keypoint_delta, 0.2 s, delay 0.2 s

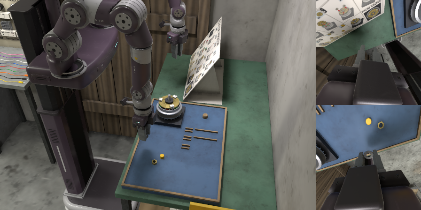R -69 893 877, 0 100 -1, -38 0 -93, 28. L 76 795 1319, -1 100 0, -74 0 -68, 22. Base. Camera 1849, -1 65 76, 100 2 0

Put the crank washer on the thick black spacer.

R552463599497500493503500509 L501501501500499499500499499
